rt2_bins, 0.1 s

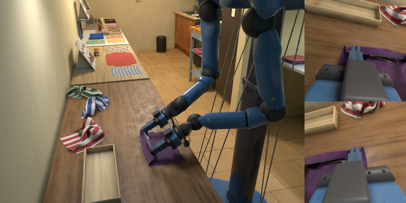R 458 -64 850, 84 -1 -54, -1 -100 0, 2. L 451 132 853, 84 -1 -54, -1 -100 0, 2. Base. Camera 647 1065 1540, -18 -89 -42, -98 21 -2

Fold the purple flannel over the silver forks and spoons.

0 128 128 128 128 128 128 173 128 128 129 128 128 128 174 128 128 128
